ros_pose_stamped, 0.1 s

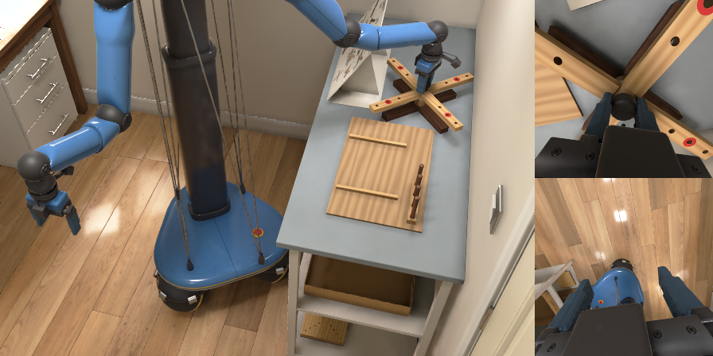R 377 -513 978, 0 0 -100, -62 -79 0, 94. L 148 759 897, -1 0 -100, -48 87 0, 34. Base. Camera 1509 -334 2229, -64 23 -73, 36 93 -1
right_pose: {position: {x: 0.3772, y: -0.5131, z: 0.9781}, orientation: {x: 0.946, y: -0.325, z: 0.001, w: 0.001}}
right_gripper: {position: 0.0940}
left_pose: {position: {x: 0.1482, y: 0.7587, z: 0.8975}, orientation: {x: 0.250, y: -0.968, z: -0.001, w: 0.002}}
left_gripper: {position: 0.0344}
base: {forward: 0.0000, left: 0.0000, turn_left: 0.000}

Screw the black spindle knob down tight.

right_pose: {position: {x: 0.3772, y: -0.5129, z: 0.9782}, orientation: {x: 0.946, y: -0.325, z: 0.001, w: 0.001}}
left_pose: {position: {x: 0.1482, y: 0.7587, z: 0.8973}, orientation: {x: 0.030, y: -1.000, z: 0.002, w: 0.000}}
left_gripper: {position: 0.0250}
